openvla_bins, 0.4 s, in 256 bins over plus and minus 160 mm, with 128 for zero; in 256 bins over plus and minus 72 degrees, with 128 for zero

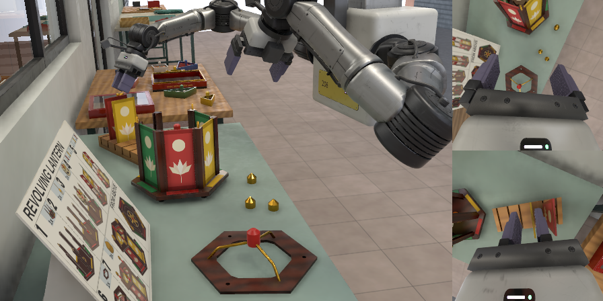R -324 -198 1541, -40 92 -5, -65 -24 72, 27. L 55 -169 1026, -36 62 70, 92 8 39, 94. Base. Camera 548, -3 -94 -35

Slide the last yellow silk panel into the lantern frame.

128 154 137 128 128 128 73 128 128 128 128 128 128 255 128 128 128
